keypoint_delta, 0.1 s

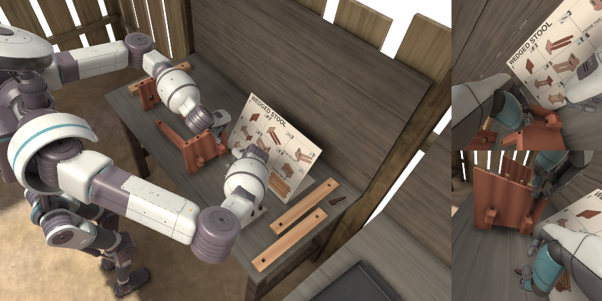R 45 1258 857, -9 99 -8, -18 6 98, 12, tips 24 36 134, 26 81 136, 9 54 93. L -36 1133 979, -13 97 23, -64 9 -76, 0, tips 23 -45 153, 26 -71 155, 9 -56 79. Base. Camera 1323, 0 79 61, 100 0 0

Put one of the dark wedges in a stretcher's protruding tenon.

R498518489518504510515501519t500500500i500499500m500500500 L499506503500500500500500500t506479492i502522491m500500500 B500500500
